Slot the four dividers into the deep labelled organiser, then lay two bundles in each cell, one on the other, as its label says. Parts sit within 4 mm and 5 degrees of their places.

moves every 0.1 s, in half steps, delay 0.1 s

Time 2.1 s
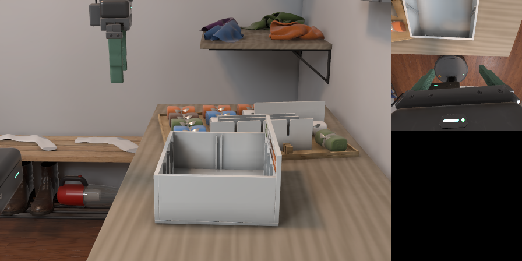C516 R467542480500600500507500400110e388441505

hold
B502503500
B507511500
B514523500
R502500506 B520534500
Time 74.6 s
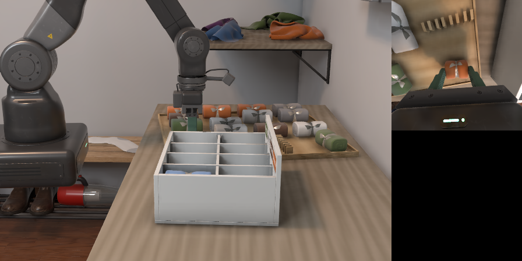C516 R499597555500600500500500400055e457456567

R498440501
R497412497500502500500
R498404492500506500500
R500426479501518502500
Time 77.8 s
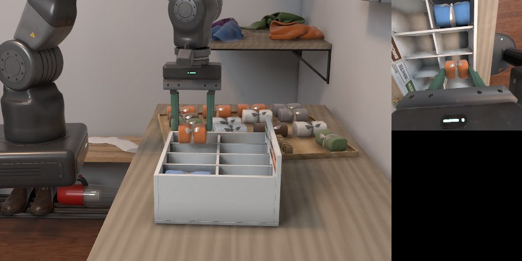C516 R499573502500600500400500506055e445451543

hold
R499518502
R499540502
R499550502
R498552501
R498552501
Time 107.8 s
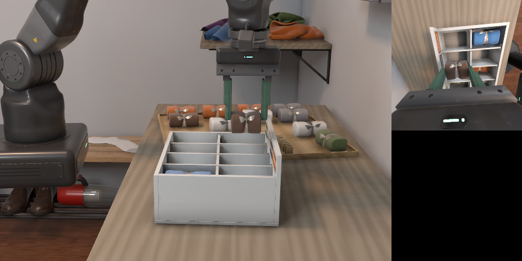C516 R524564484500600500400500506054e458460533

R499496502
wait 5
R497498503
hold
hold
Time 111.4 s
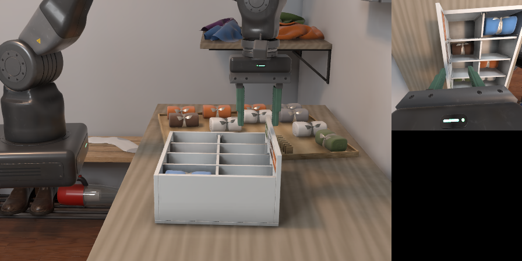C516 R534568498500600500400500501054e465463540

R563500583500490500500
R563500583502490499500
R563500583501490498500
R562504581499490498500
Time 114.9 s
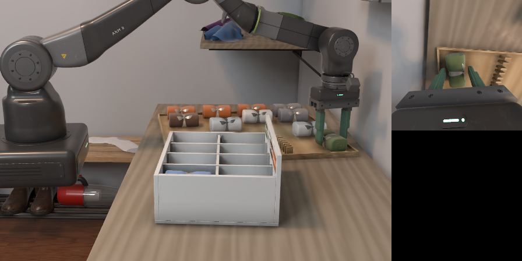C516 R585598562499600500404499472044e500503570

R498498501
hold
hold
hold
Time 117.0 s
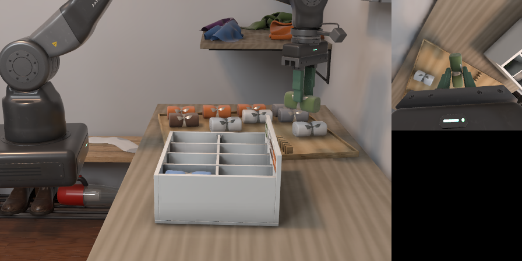C516 R559567542501600500432501427028e476469559

R435480453499464502500
R435480453501464502500
R435486453500462500500
R435492453500462500500
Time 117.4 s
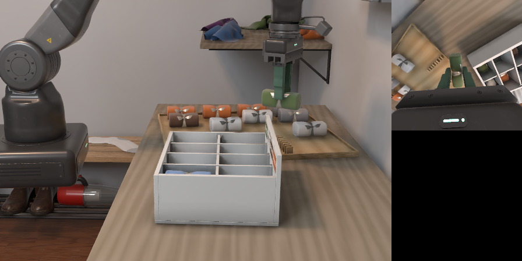C516 R545564532500600500456500410028e466461555

R435496453500464500500
R436500455498464501500
R441500457498466501500
R447500464500470500500
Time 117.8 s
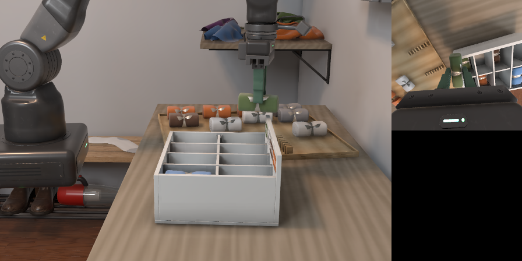C516 R531564522500600500482500402028e458456551

R461500474500478500500
R476498484498486501500
R487498491
R493500498500498500500
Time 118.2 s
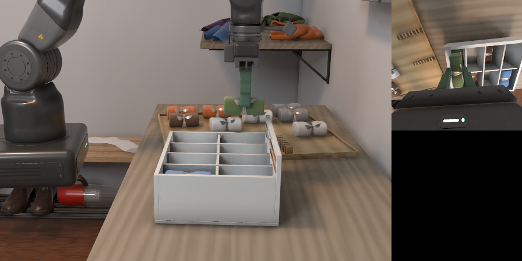C516 R526564517500600500494500400028e455455549

hold
R498498501
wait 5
R499498502
hold
hold
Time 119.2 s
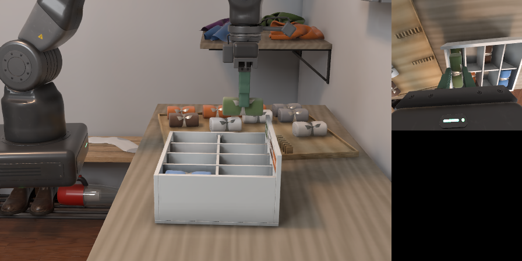C516 R526564517500600500494500400028e455455549

hold
R498520501
R500542500
R500558500
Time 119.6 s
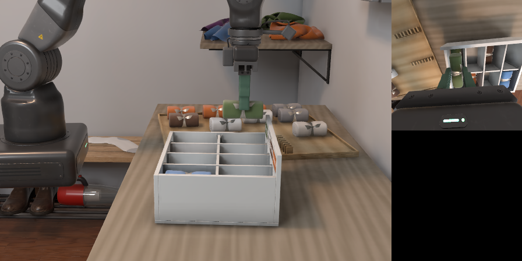C516 R526569517500600500494500400028e457456548

R498562501
R496558501
R499548502
R499534502
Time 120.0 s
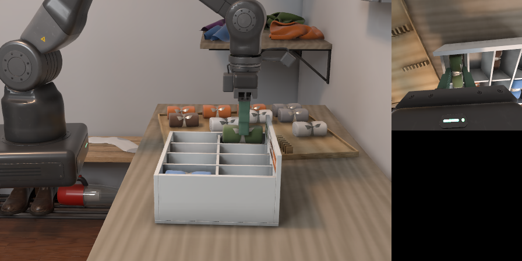C516 R526582517500600500494500400028e464461547

R498522501500500500510
R498512501500500500508
R498504501
hold
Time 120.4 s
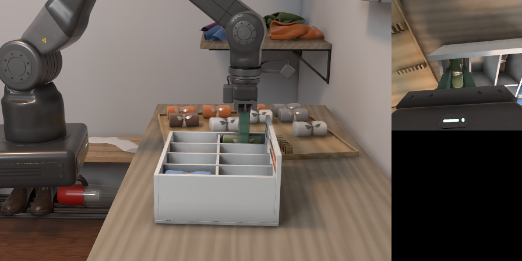C516 R526585517500600500494500400029e466462547

hold
hold
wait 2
R499470502
R499444509500500500518
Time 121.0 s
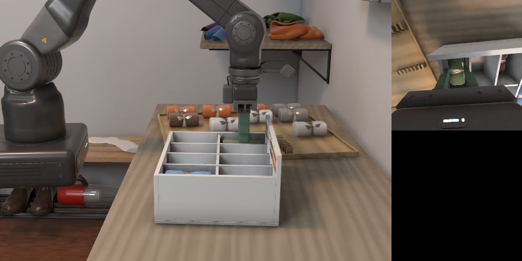C516 R526583517500600500494500400036e464461547

R496446541500498500500
R494466577500494500500
R493490600500492500500
R493510607500492500500
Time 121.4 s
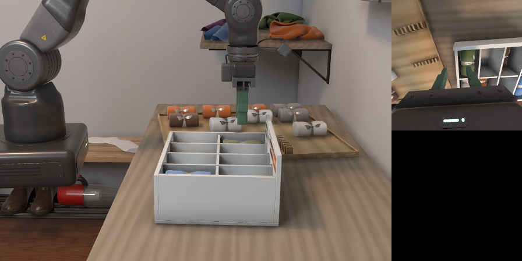C516 R525575532500600500498500400054e458456555

R493520609500492500500
R493520609500492500500
R493518609502492499500
R491518607502492499500
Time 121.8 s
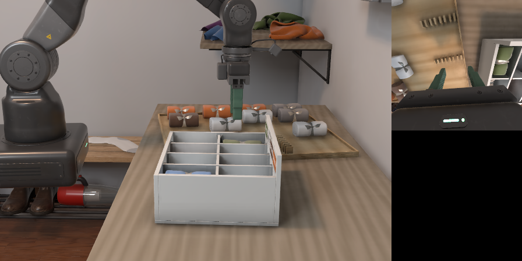C516 R524580556500600499504499400054e458456566

R493518607502492499500
R493520607500492500500
R493520607500492500500
R493520607502492499500
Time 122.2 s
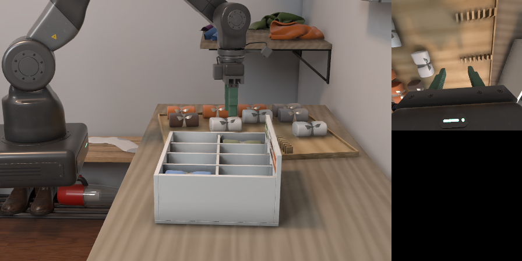C516 R522585580500600499510499401054e459458578

R492518598502492499500
R493516588502494499500
R496510564502496499500
R497506539502496501500
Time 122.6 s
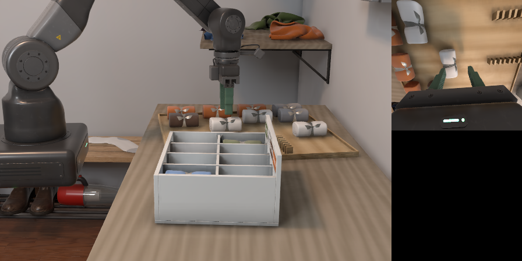C516 R521588599500600499515499401054e459461587

R497502518
hold
R500498500
hold
hold
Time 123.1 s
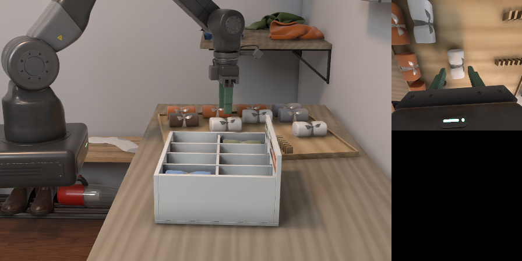C516 R521589601500600500516500401054e460462589

R498498499
hold
hold
hold
R499498496
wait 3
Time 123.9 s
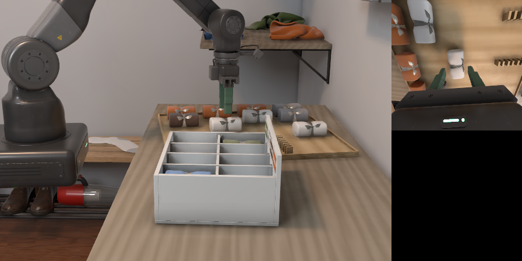C516 R521589601500600500516500401054e460462588

R499520498
R499540498
R500540500
R498530501
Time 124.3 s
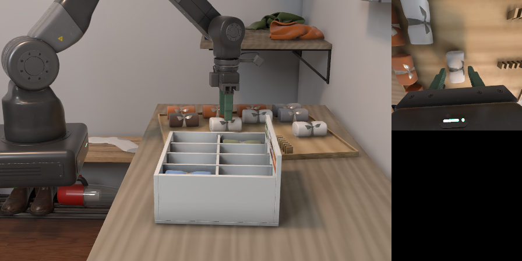C516 R521595601500600500516500401054e464465590

R496516499
hold
hold
R499498498499500498461
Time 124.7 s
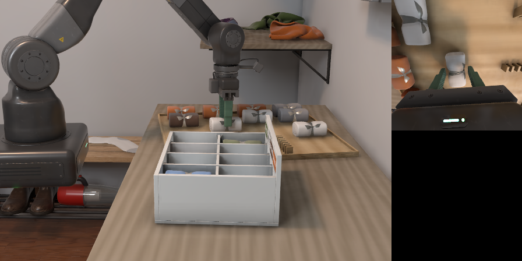C516 R521597601500600500516500401054e465466591

hold
R498500499
hold
hold
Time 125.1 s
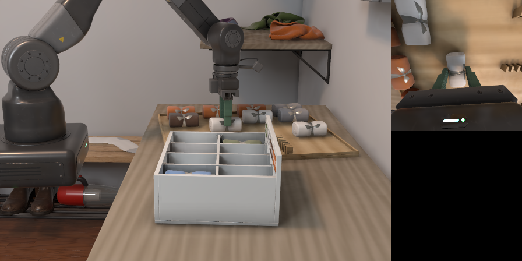C516 R521597601500600500516500401039e465466591

hold
hold
hold
hold
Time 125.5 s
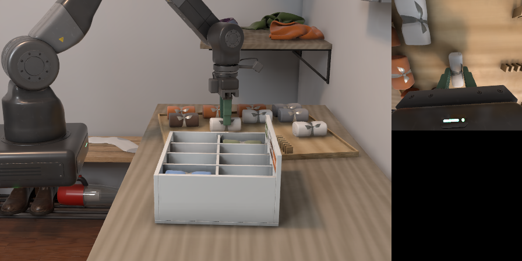C516 R521597601500600500516500401030e465466591

R499500498500500500500
hold
R498496499
R498472499
R498442499
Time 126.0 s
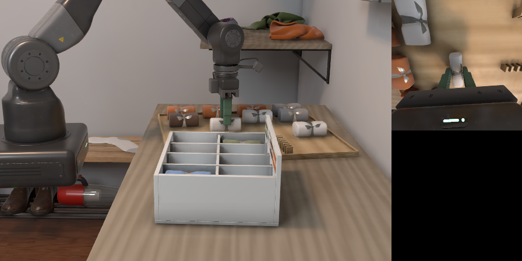C516 R521597601500600500516500401028e463465590

R496416495
R495406485
R488426454500504500500
R477456419500506500500
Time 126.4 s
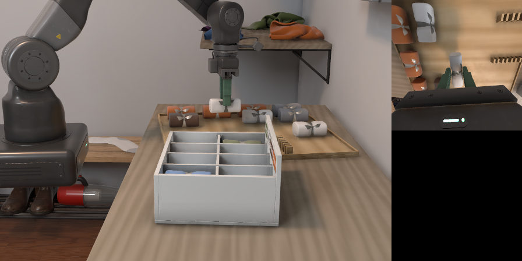C516 R520579598501600500515500401028e453456583

R472480402501508502500
R470492396500508500500
R470498394498508501500
R470498396498508501500
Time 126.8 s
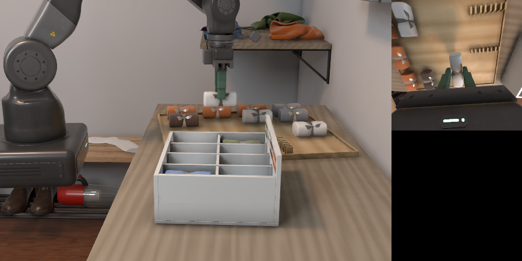C516 R515575577500600501509501400028e448451572

R472498396498508501500
R470496396498508501500
R470496396500508500500
R470498396499508498500
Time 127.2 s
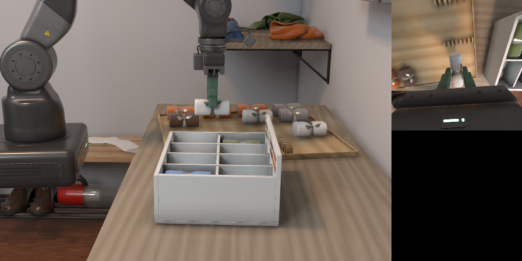C516 R509575554500600501503501400028e445449563

R470498394498508499500
R470498396498508501500
R475496405498508501500
R479496417498506501500
